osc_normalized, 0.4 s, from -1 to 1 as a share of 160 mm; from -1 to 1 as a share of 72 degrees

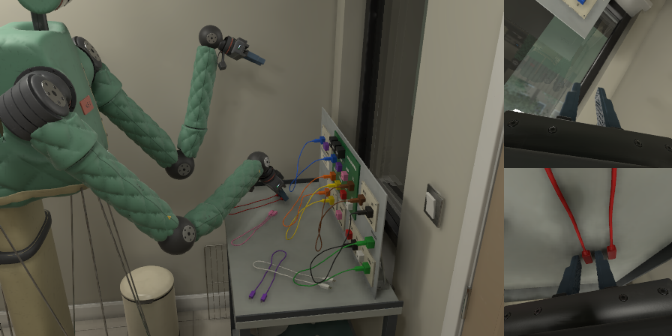R 784 282 17, 50 21 -84, -39 92 0, 23. L 715 420 530, 88 2 -47, -20 92 -34, 24. Base. Camera 501 -1434 983, 8 90 -44, 99 -10 -2

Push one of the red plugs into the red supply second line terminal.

[-0.006, -0.003, 0.016, 0.000, 0.000, 0.000, 1.00, 0.000, 0.000, 0.000, 0.000, 0.000, 0.000, 0.56, 0.000, 0.000, 0.000]
